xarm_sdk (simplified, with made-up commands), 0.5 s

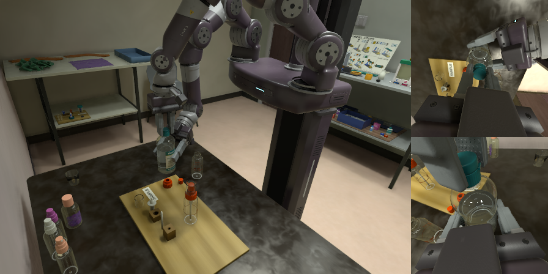R 472 23 63, 69 59 -42, 65 -76 0, 62. L 470 23 158, 0 0 -100, -100 -9 0, 26. Base. Camera 673 730 537, -39 -79 -48, -91 42 4
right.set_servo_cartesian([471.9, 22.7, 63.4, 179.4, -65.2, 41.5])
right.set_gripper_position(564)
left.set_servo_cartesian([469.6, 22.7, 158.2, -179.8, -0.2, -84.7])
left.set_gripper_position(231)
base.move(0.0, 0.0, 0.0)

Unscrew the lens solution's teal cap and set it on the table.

right.set_servo_cartesian([472.3, 22.9, 63.4, 179.3, -65.2, 41.5])
right.set_gripper_position(514)
left.set_servo_cartesian([469.4, 22.9, 158.1, -179.9, -0.2, -80.7])
left.set_gripper_position(2)
base.move(0.0, 0.2, 0.0)
